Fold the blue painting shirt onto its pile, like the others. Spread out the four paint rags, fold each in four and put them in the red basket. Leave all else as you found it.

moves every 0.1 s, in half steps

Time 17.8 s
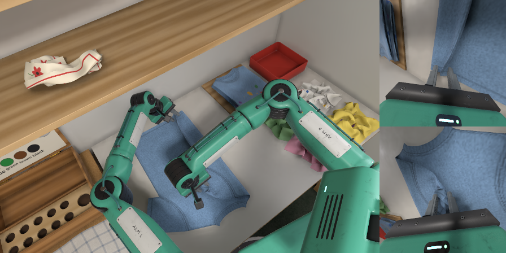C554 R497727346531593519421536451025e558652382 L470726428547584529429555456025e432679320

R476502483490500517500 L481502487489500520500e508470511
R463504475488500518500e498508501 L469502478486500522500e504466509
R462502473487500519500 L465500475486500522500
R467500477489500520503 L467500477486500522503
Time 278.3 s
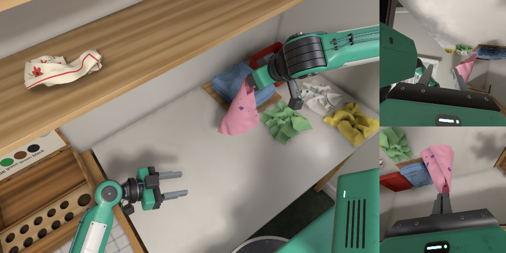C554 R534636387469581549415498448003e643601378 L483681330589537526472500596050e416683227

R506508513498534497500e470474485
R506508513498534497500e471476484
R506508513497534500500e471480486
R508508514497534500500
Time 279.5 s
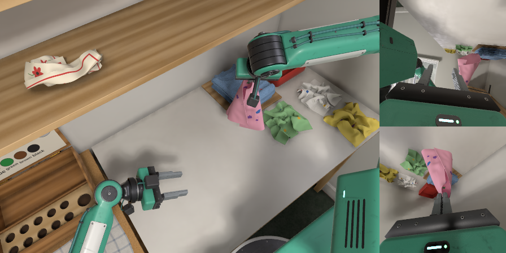C554 R536639394505584553400500510003e627593373 L483681331589537526472500596050e416683228

R504502499
hold
hold
hold
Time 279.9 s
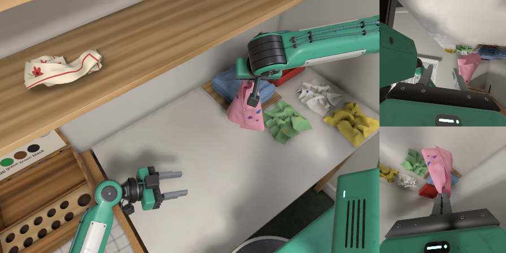C554 R537639394505585553400500510003e627593373 L483681331589537526472500596050e416683228

hold
hold
hold
hold
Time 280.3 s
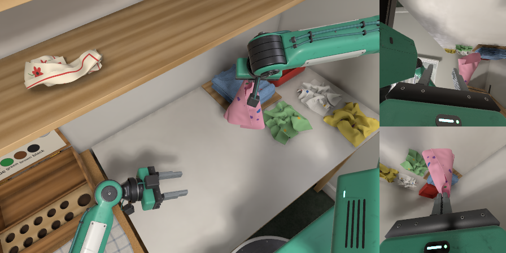C554 R537639394505585553400500510003e627593373 L483681331589537526472500596050e416683228

hold
hold
hold
hold
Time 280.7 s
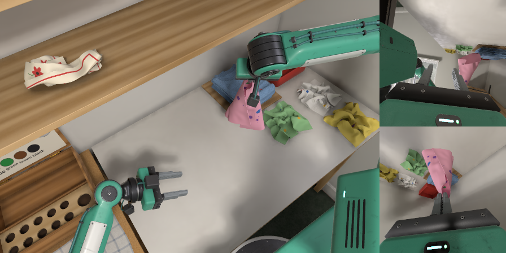C554 R537639394505585553400500510003e627593373 L483681331589537526472500596050e416683228

hold
hold
hold
hold
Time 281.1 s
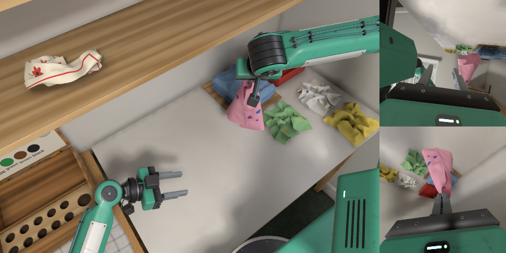C554 R537639394505585553400500510003e627593373 L483681331589537526472500596050e416683228

hold
hold
hold
hold
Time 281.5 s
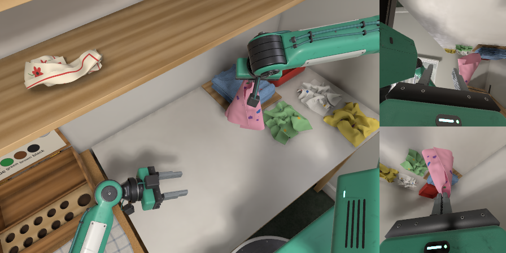C554 R537639394505585553400500510003e627593373 L483681331589537526472500596050e416683228

hold
hold
hold
hold
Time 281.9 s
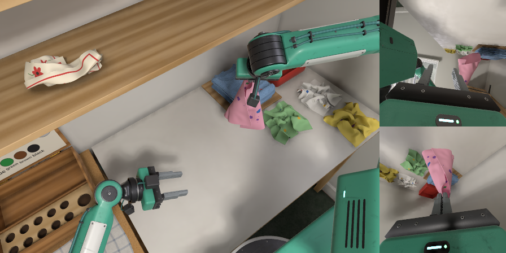C554 R537639394505585553400500510003e627593373 L483681331589537526472500596050e416683228

hold
hold
hold
L510500503500494500500
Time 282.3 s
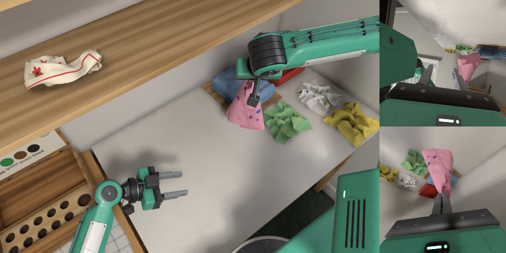C554 R537639394505585553400500510003e627593373 L483681331589537527471500596050e416683228

L517500507500488500500
L528500512502480499500
L535500519502474496497
L541500523502470496500
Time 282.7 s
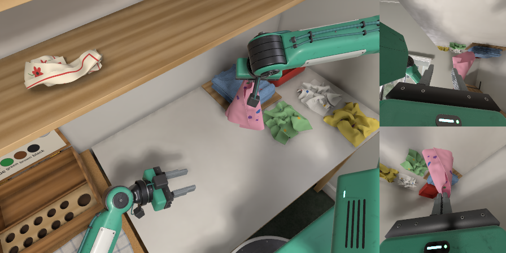C554 R537639394505585553400500510003e627593373 L488680333585536538459500591047e416683225

L545500525503468498500
L544498528503468498500
L545498529502468496500e495480513
L544500530502468496500
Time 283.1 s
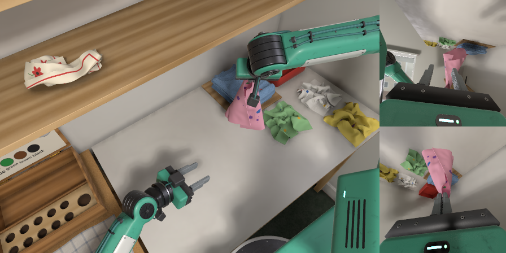C554 R537639394505585553400500510003e627593373 L499680340573533560437500577047e416681226

L544500530503468498497
L541500530503470498500
L537498528503472498500
L537500528502472499500e497518566
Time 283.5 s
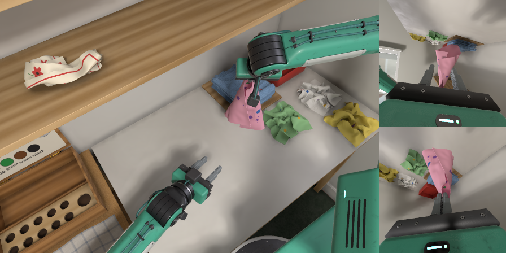C554 R537639394505585553400500510003e627593373 L507680346559530575422499562044e414676234

Re499496496 L540500533502470499500e505556590
L535498536503472498500e512566597
L522496524503480498500e510540566
L507500510502492499497
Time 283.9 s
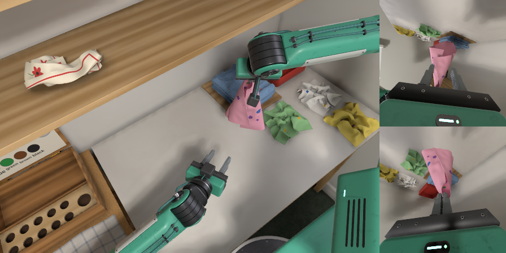C554 R537640394505585553400500510003e627592373 L513679352547528584413500549043e416687251

L500500500500498500497
hold
L502502499
hold
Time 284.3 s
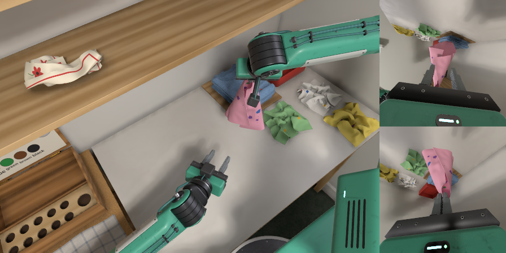C554 R537639394505585553400500510003e627593373 L512679352547528584413500549041e416687251

hold
hold
hold
hold
